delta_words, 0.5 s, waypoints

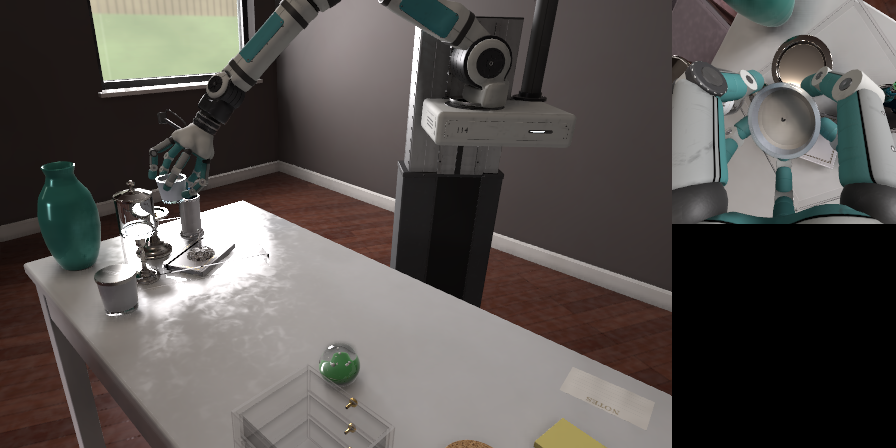R -383 372 1062, -52 81 -25, 74 58 35, 70, tips 0 -43 147, 36 -11 147, 25 36 146, -25 35 146, -35 -11 147. Camera 564, 1 41 91, 100 -3 0

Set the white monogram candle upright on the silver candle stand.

R left 23 down 6 close 15t500500500i486503495m497497499r504495498l515505495
